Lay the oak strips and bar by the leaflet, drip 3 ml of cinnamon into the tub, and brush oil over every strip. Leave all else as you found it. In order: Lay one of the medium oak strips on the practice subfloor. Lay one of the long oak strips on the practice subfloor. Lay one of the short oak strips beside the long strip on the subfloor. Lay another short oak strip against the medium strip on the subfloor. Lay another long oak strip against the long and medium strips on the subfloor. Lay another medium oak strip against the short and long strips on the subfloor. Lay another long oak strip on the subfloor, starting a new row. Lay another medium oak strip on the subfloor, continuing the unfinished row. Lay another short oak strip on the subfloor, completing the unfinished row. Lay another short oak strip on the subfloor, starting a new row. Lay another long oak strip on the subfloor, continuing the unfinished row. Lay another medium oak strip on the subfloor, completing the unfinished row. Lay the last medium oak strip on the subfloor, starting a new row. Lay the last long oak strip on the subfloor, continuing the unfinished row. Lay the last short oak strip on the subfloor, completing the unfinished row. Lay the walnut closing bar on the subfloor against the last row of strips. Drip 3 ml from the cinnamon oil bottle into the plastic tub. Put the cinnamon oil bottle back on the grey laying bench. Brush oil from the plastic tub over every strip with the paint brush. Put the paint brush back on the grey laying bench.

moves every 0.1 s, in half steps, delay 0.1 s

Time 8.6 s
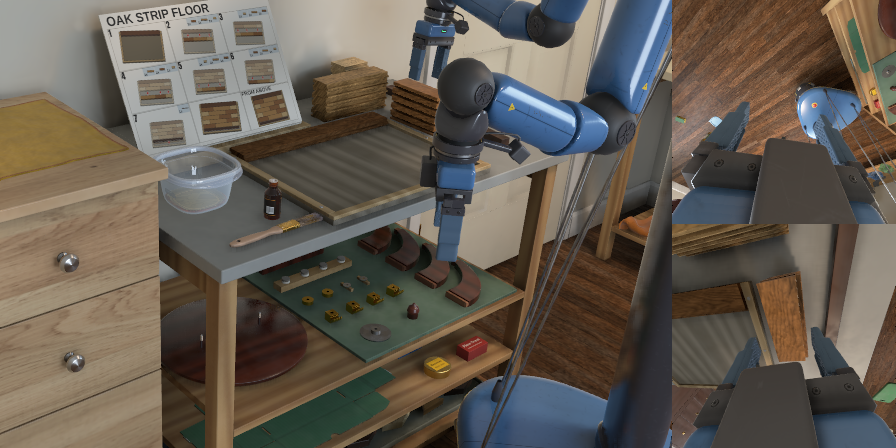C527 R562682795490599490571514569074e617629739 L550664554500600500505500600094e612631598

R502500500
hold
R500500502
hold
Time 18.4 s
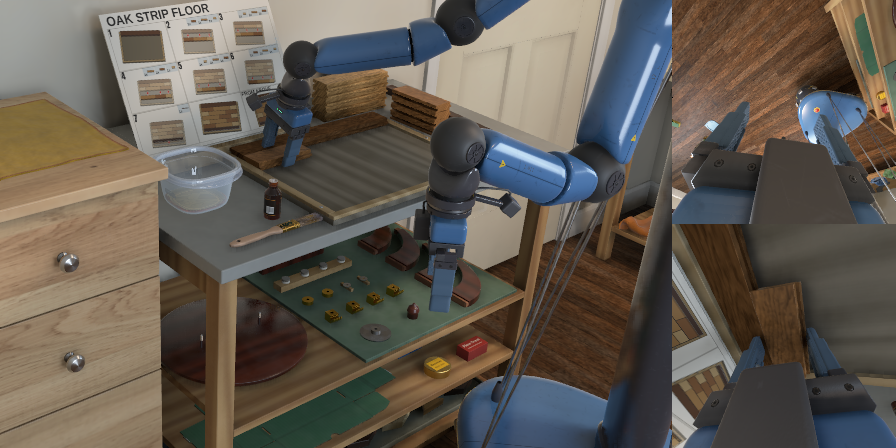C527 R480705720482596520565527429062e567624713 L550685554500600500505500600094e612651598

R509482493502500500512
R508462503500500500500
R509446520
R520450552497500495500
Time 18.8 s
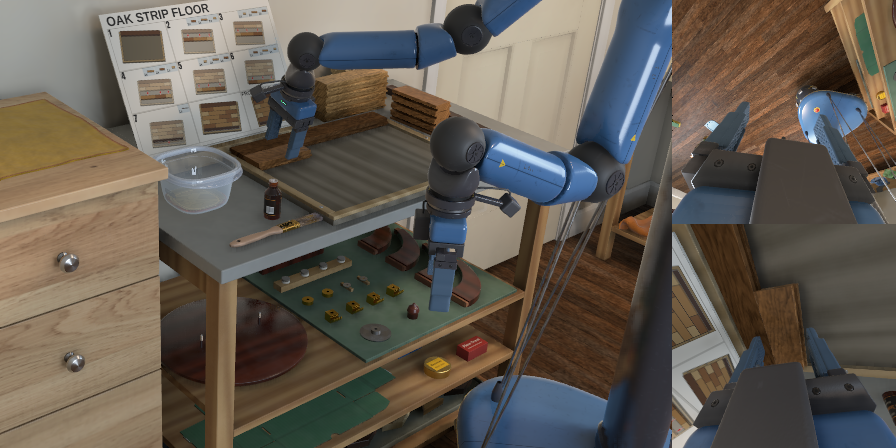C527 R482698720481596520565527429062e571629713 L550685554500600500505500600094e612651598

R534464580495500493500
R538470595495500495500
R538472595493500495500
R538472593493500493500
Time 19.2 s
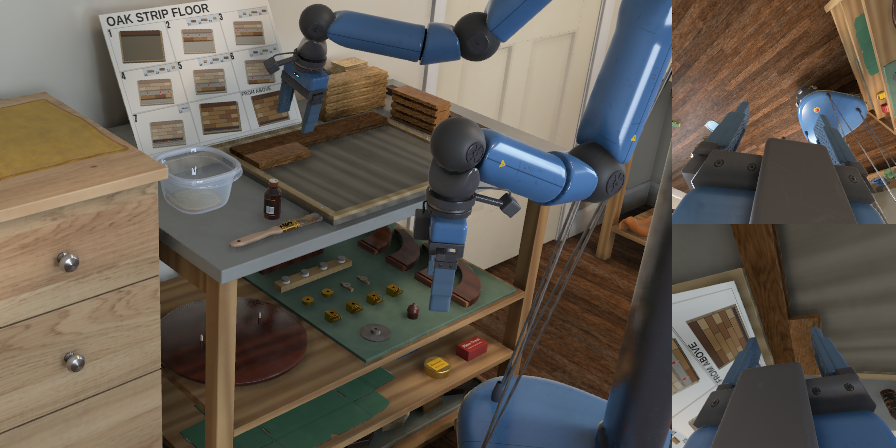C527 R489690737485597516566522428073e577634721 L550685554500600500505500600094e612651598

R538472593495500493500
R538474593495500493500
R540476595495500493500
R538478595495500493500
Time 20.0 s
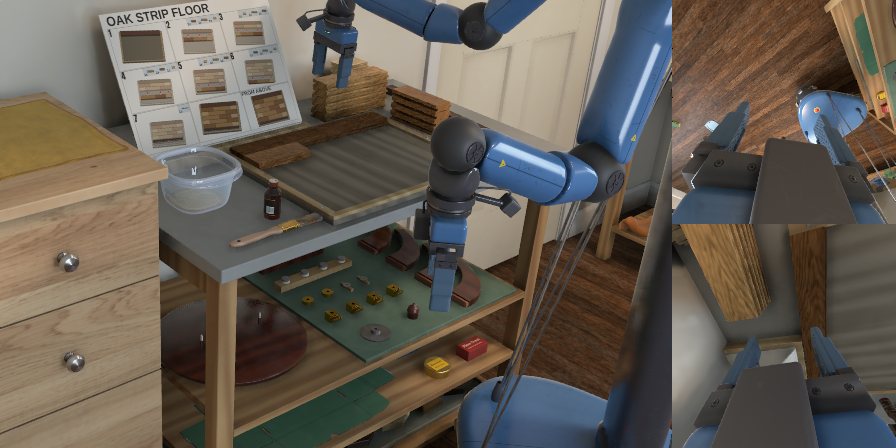C527 R506680779494600506567509426073e582634741 L550685554500600500505500600094e612651598

R540488595495500493500
R538490595495500495500
R537492591495500495500
R529508565497500495500
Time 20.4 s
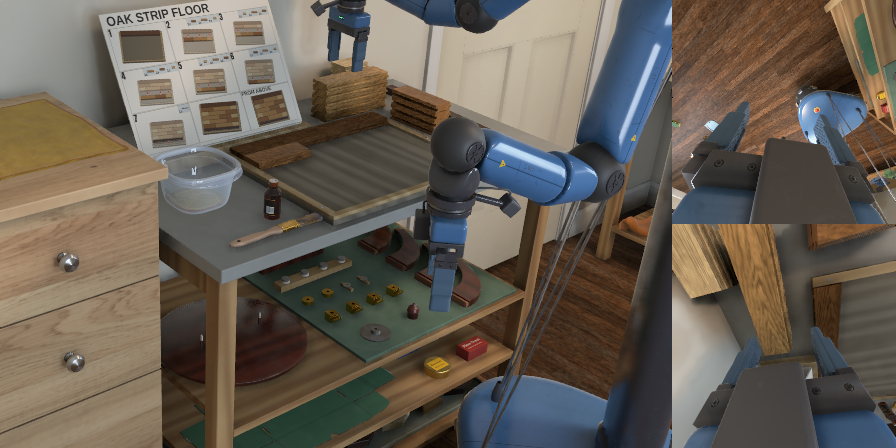C527 R515678801498600502567502426073e581628753 L550685554500600500505500600094e612651598

R515522537498500498500
R506520515
R501508504
R502502500
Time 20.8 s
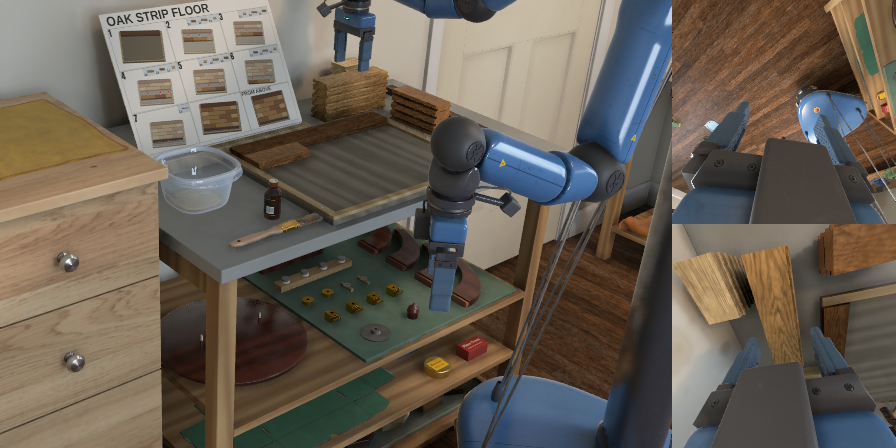C527 R518681808500600500567500426073e581624759 L550685554500600500505500600094e612651598

hold
hold
hold
R498524502
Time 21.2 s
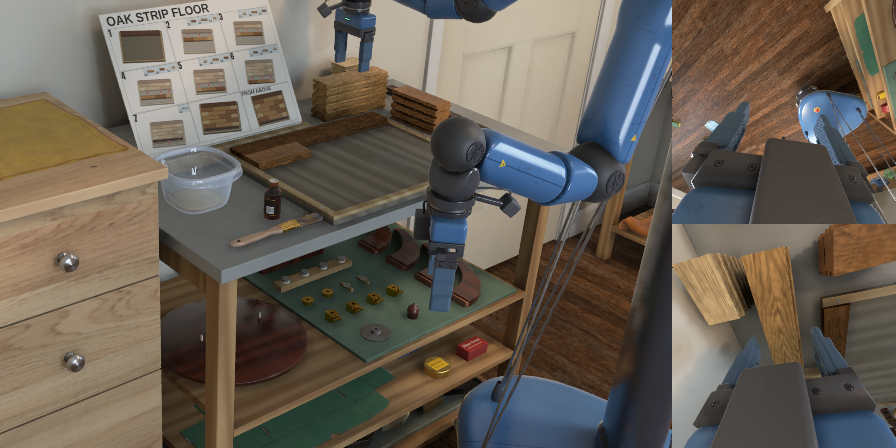C527 R518681808500600500567500426073e581624759 L550685554500600500505500600094e612651598

R495546503500500500491
R496546501
R498534502
R500518500
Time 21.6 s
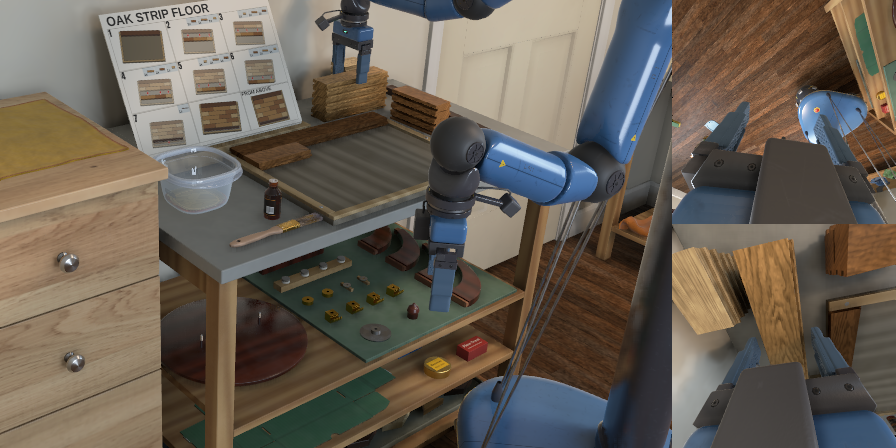C527 R517690809500600500567500426073e580623760 L550685554500600500505500600094e612651598

hold
hold
R502500500500500500460
R500500500500500500460
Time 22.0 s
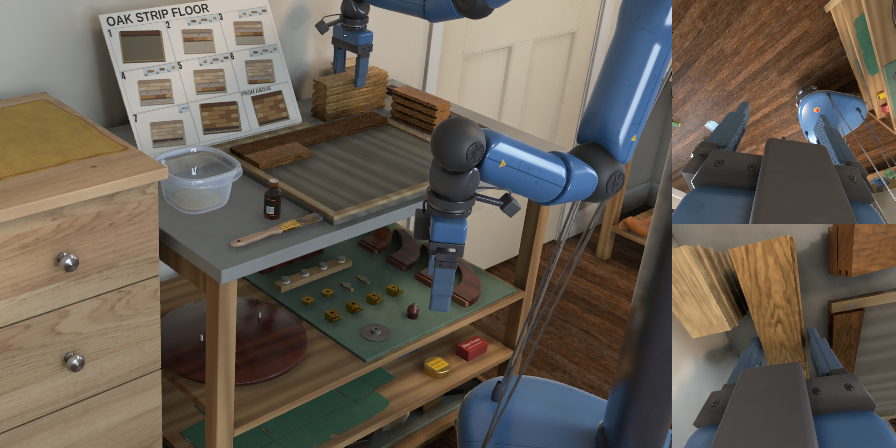C527 R517691809500600500567500426058e580623760 L550685554500600500505500600094e612651598

R500500500500502500490
R500500500500500500490
R500500500500500500490
hold
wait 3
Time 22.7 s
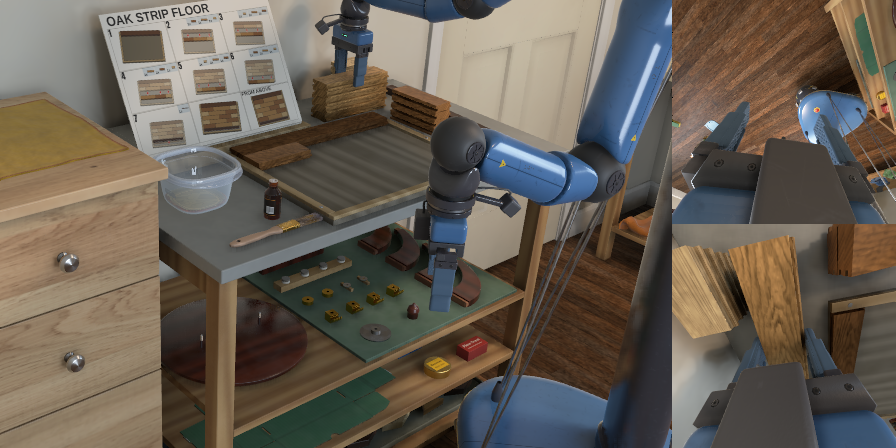C527 R517691809500600500567500426056e580623760 L550685554500600500505500600094e612651598

R500482484
R500468462
R498478431
R498498405
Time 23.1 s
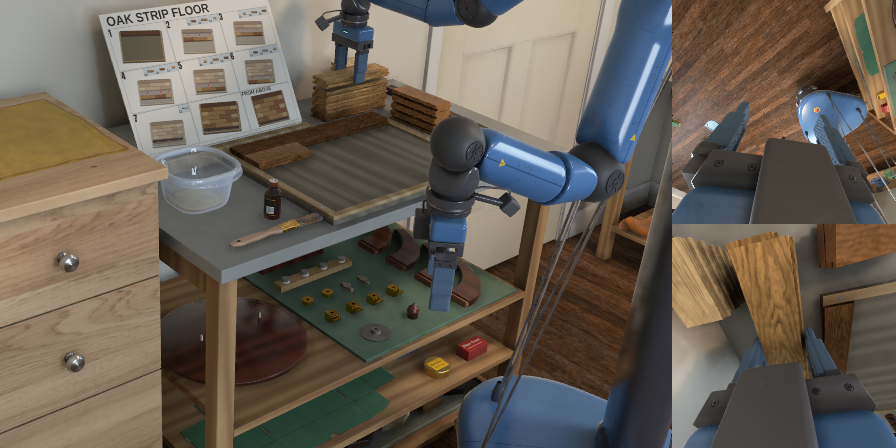C527 R517687803500600500567501426056e582626757 L550685554500600500505500600094e612651598

R500508395
R498510394
R498514396
R499518399
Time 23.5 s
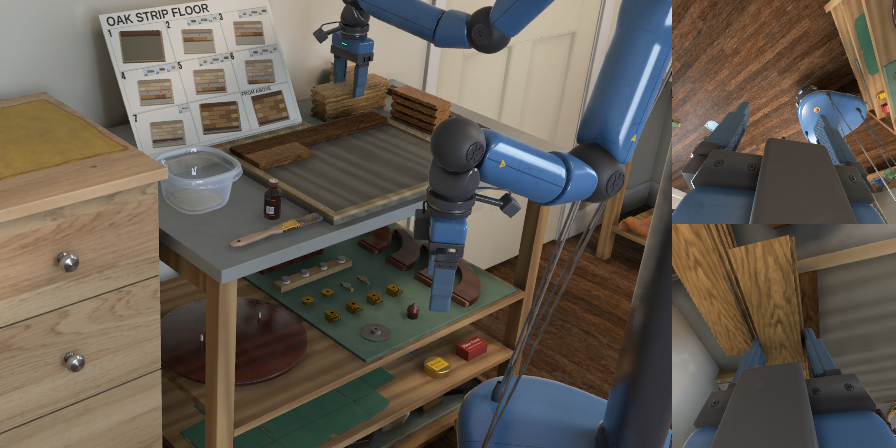C527 R517689780500600501567501426056e587636744 L550685554500600500505500600094e612651598

R499520399
R498522396498498500500
R498524396
R498526405
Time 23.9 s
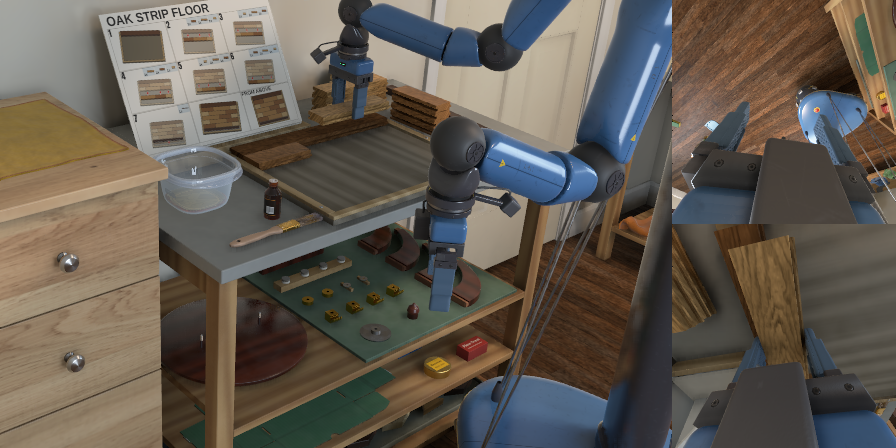C527 R516694757500600500567500426056e592642733 L550685554500600500505500600094e612651598

R501528429
R501528456
R499518480
R499508492
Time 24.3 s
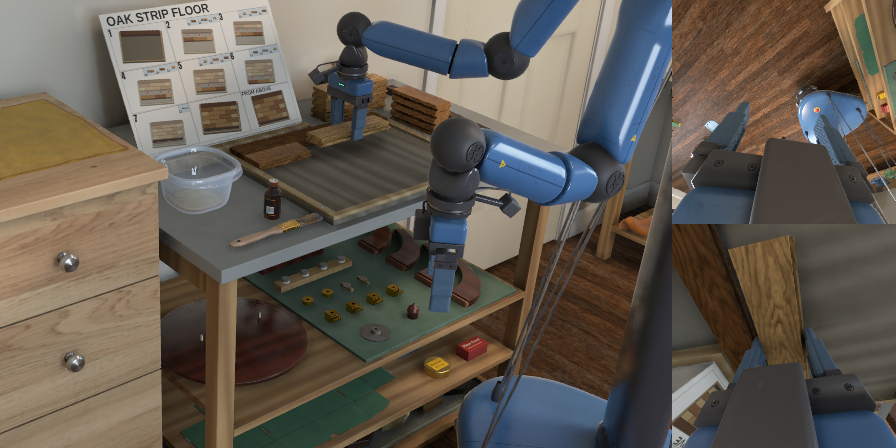C527 R517701743500600500567500426056e595644727 L550685554500600500505500600094e612651598

hold
hold
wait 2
R500512500
R500524500
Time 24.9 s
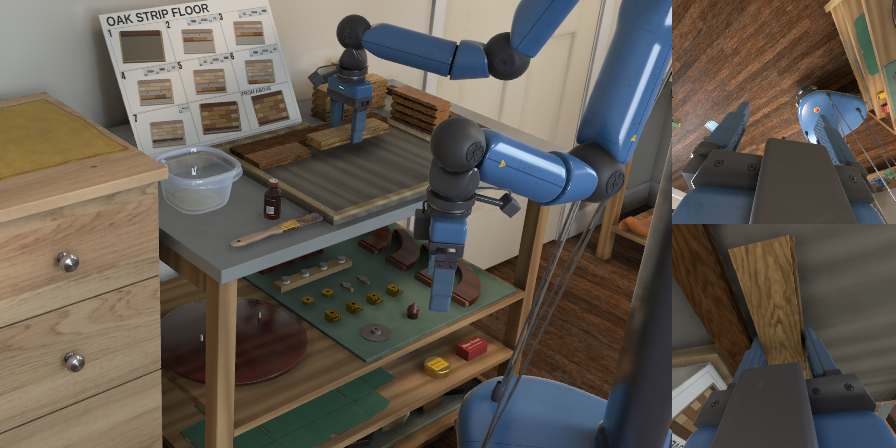C527 R516701743500600500567500426056e595644726 L550685554500600500505500600094e612651598

R498524500
R496520497
R495512495
R495506495500498500510
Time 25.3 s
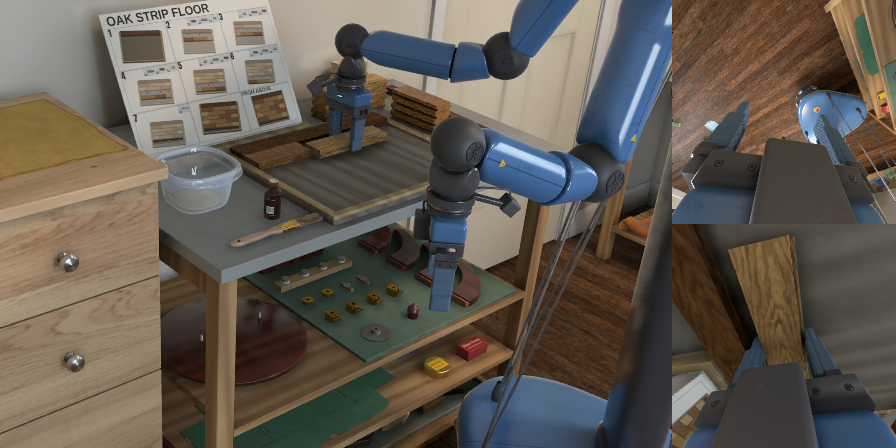C527 R516707742500600500567500426056e594644726 L550685554500600500505500600094e612651598

R496500497500498500505
R500498498500500500500
hold
hold
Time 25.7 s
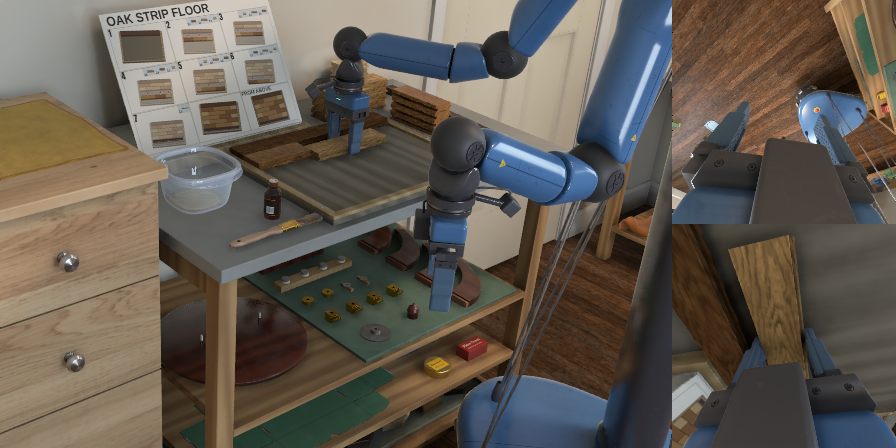C527 R515707742500600500568500426056e593644726 L550685554500600500505500600094e612651598

R500500500
R500500502502500502500
R497494504513500510500
R497488506523502520500
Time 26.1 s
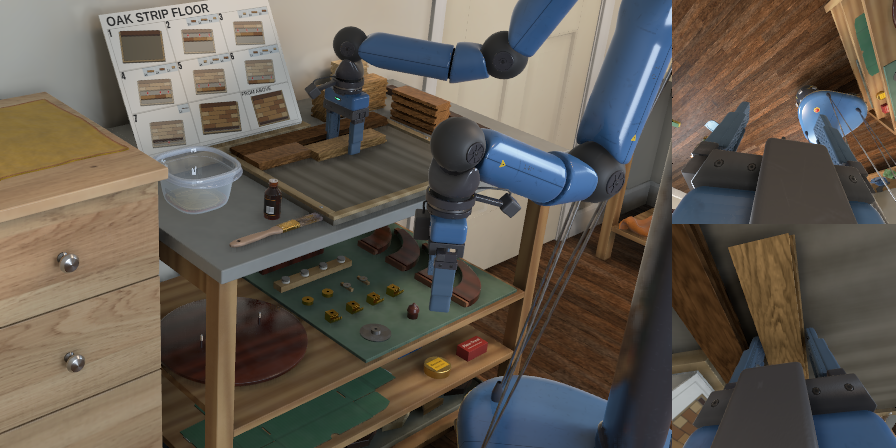C527 R515707742500600500568501427061e594644726 L550685554500600500505500600094e612651598

R495488509527502524500
R490490513525500522500
R485494516514500514500
R483498520505500505500
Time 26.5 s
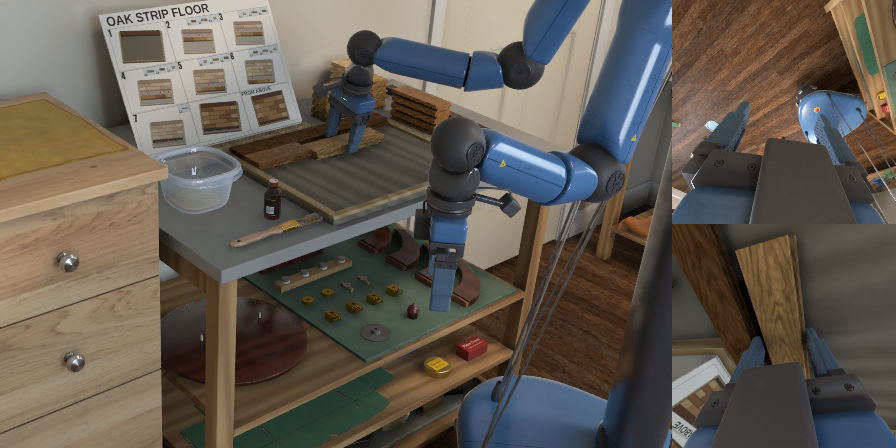C527 R514705744484597518565525428061e602648722 L550685554500600500505500600094e612651598

R483500520
R488500514
R493500507
hold
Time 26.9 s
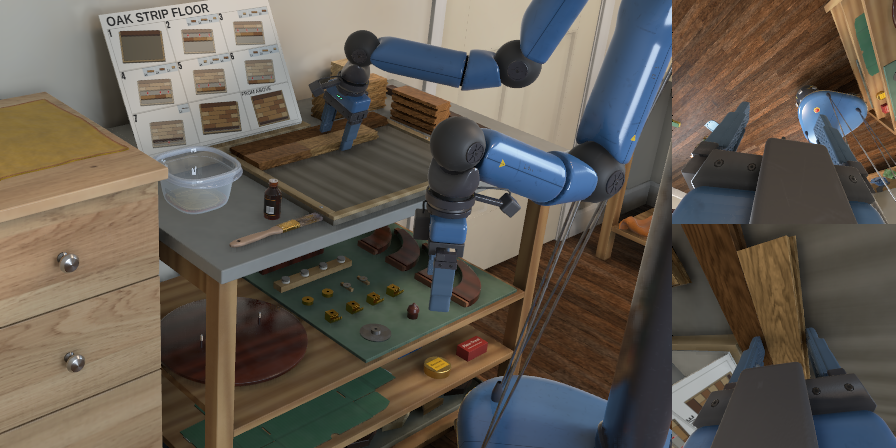C527 R510705747482596520565527429062e600647723 L550685554500600500505500600094e612651598

R497498504
hold
hold
R503498496
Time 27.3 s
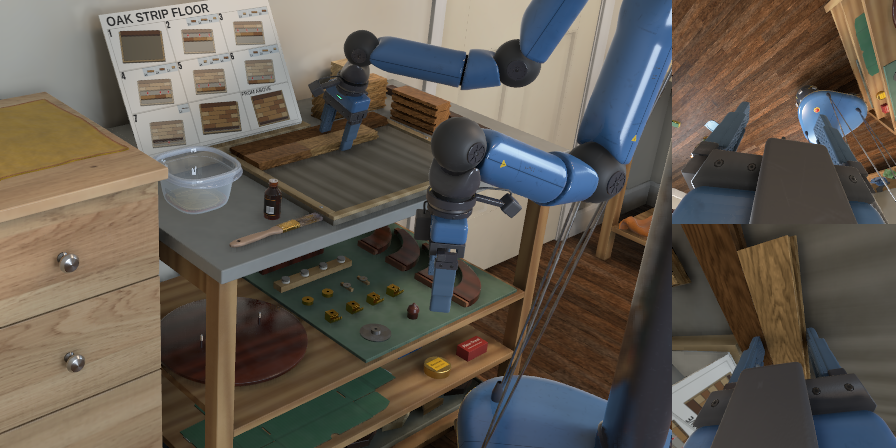C527 R510705747482596520565527429062e600647723 L550685554500600500505500600094e612651598

R507498491
R509492491
R509482495500500500513
R503460507
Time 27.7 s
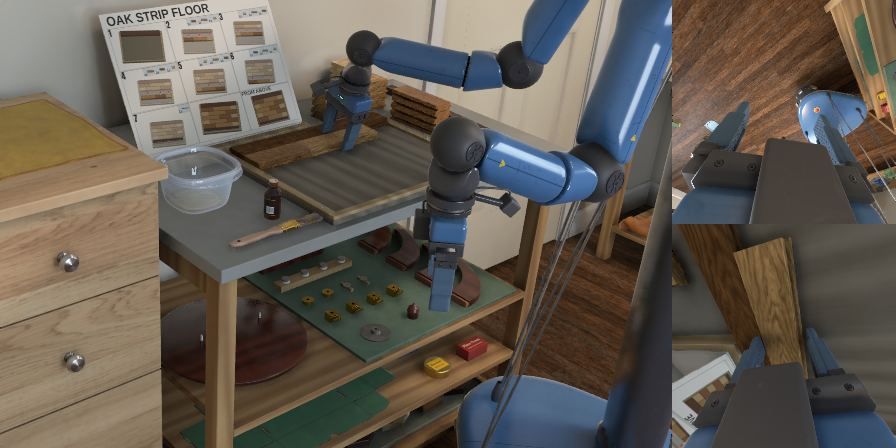C527 R511704746482596521565527429061e601648723 L550685554500600500505500600094e612651598

R503446523
R503450557500498500500
R506464590
R508470604
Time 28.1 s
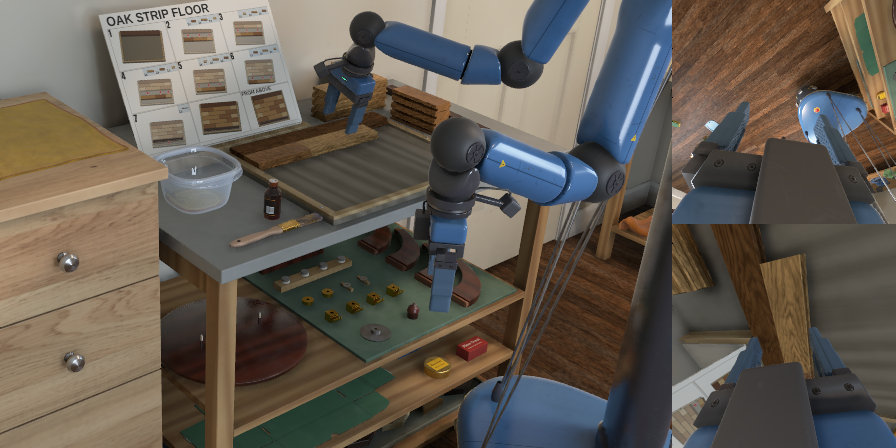C527 R512694752481596521565528429074e601647725 L550685554500600500505500600094e612651598

R508472604
R509472602500498500500
R509474602
R508476604
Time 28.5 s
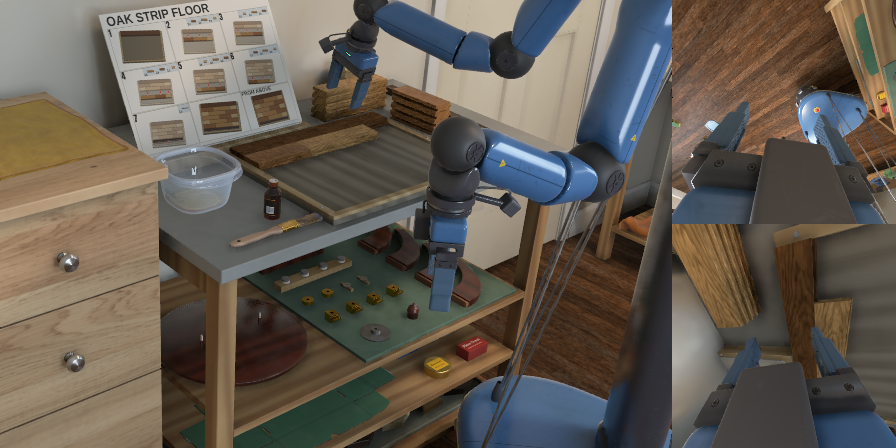C527 R514688775481596520566527430074e598645733 L550685554500600500505500600094e612651598

R508478604500498500500
R508482606
R510484607
R510484605
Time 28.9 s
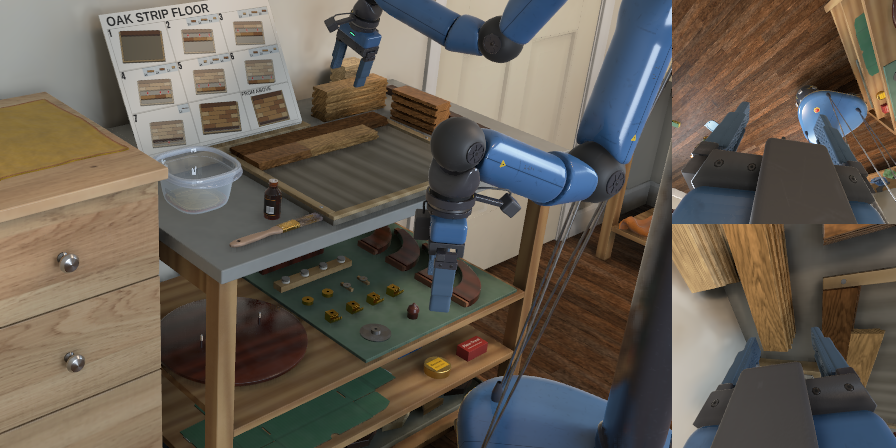C527 R516683799481596519567527431074e593639744 L550685554500600500505500600094e612651598

R508486604502498500500
R508488606
R509490602
R508494582
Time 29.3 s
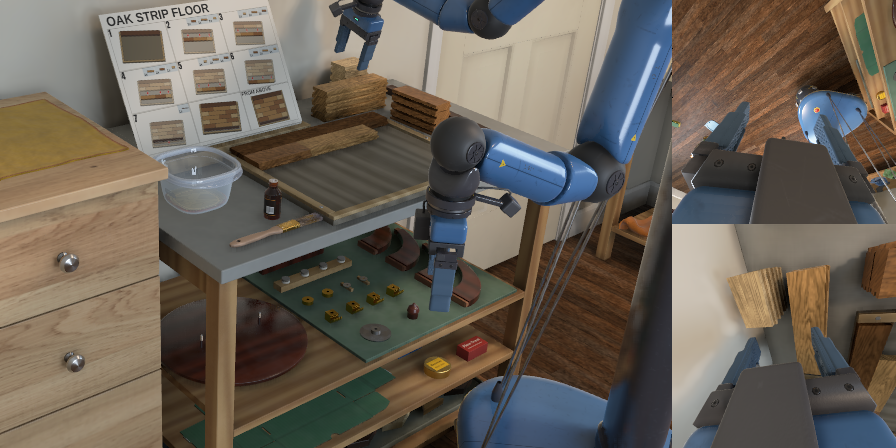C527 R517681822481596519568527431074e588630758 L550685554500600500505500600094e612651598

R506498555500498500500
R501500531
R500498512
R500500502
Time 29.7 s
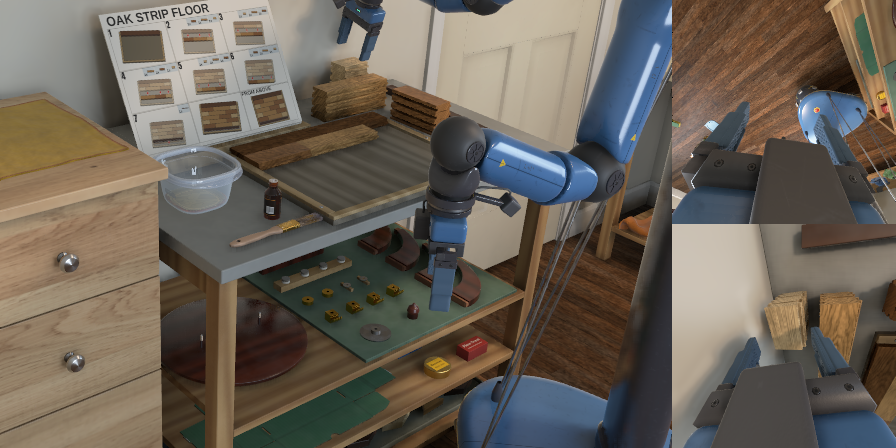C527 R518680836481596519568527432074e585622768 L550685554500600500505500600094e612651598

hold
hold
hold
R498522502500502500495
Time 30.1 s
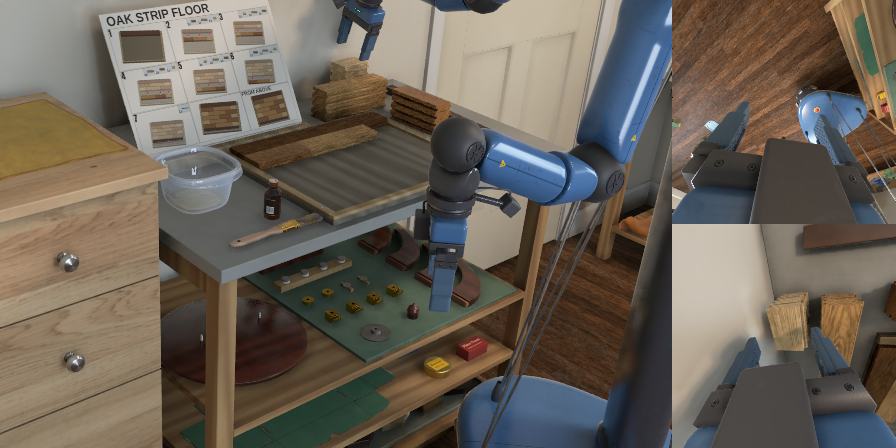C527 R518680836481596519568527432074e585621768 L550685554500600500505500600094e612651598

R493542503500502500491
R493544503
R498536500
R500520500
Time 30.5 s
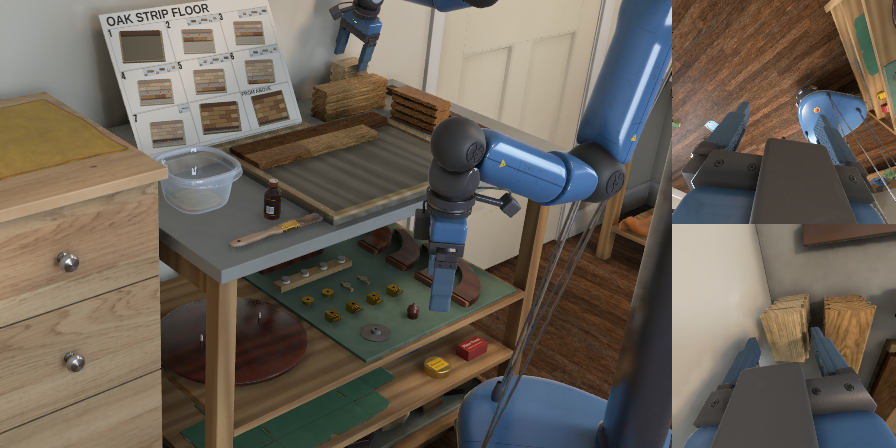C527 R517688837481596519568527431070e584619769 L550685554500600500505500600094e612651598

hold
hold
R502500498500500500460
R502500498500500500460
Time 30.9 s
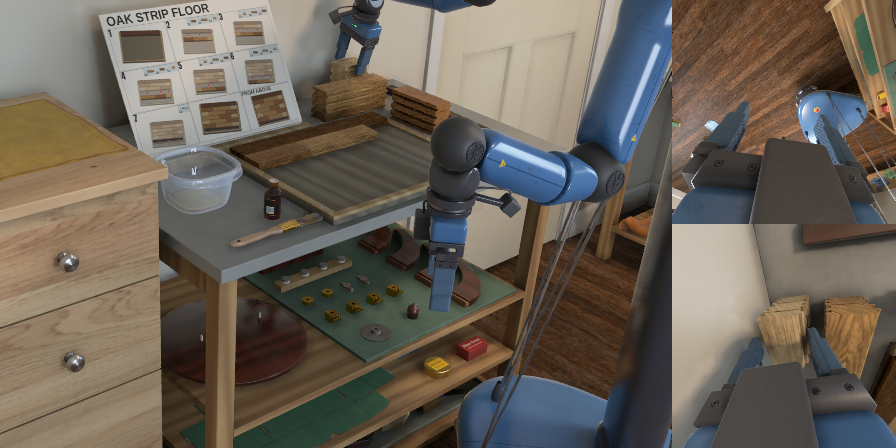C527 R517690837481596519568527431059e583618770 L550685554500600500505500600094e612651598

R500500500500500500490
R500500500500500500490
R500500500500500500490
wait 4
R504482486
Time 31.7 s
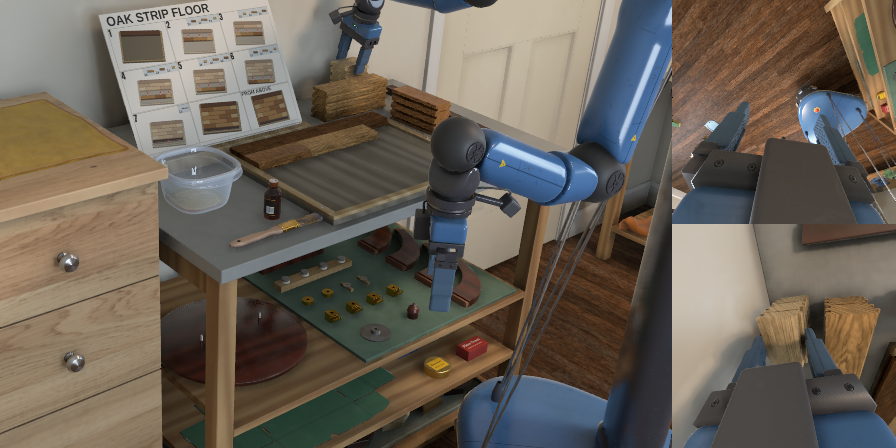C527 R517690837481596519567527431056e583618769 L550685554500600500505500600094e612651598

R511468469
R523478443
R531496416500502500500
R535506404
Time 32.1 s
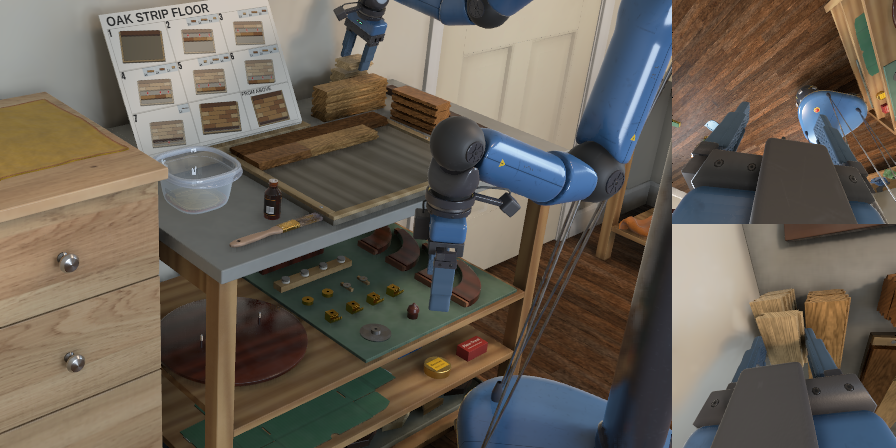C527 R521686828481596520567527431056e588628763 L550685554500600500505500600094e612651598

R537510406
R535512406500502500500
R535514406
R535516406
